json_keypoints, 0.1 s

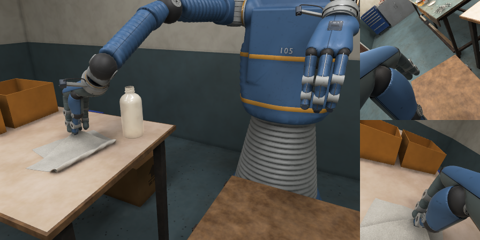R 836 -612 823, 8 -21 -97, -37 -91 17, 0, tips 26 66 198, 37 82 200, 7 80 199, -22 81 194. L 585 156 988, 0 0 -100, -100 0 0, 154, tips 26 17 196, 37 -167 198, 7 -168 200, -22 -169 194. Camera 1422 198 1209, -80 -47 -37, -50 86 -2
{"right": {"points": [826.4, -586.6, 940.2, 840.1, -603.1, 821.7, 832.8, -621.4, 825.1], "thumb": [26.0, 65.9, 198.4], "index": [37.2, 82.1, 200.4], "middle": [6.7, 79.7, 199.2], "ring": [-21.8, 80.8, 193.9]}, "left": {"points": [585.0, 155.8, 1108.3, 497.9, 155.9, 988.5, 671.5, 155.9, 988.1], "thumb": [26.5, 17.3, 196.4], "index": [37.1, -167.1, 198.5], "middle": [7.1, -167.7, 199.6], "ring": [-22.1, -168.6, 193.7]}}

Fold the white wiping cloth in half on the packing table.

{"right": {"points": [795.7, -593.7, 935.9, 808.4, -614.4, 817.9, 797.9, -631.1, 821.5], "thumb": [29.0, 93.4, 187.9], "index": [35.7, 65.1, 193.9], "middle": [7.7, 72.6, 196.2], "ring": [-21.8, 81.7, 193.9]}, "left": {"points": [585.1, 155.1, 1108.7, 498.0, 155.4, 988.9, 671.6, 155.3, 988.5]}}
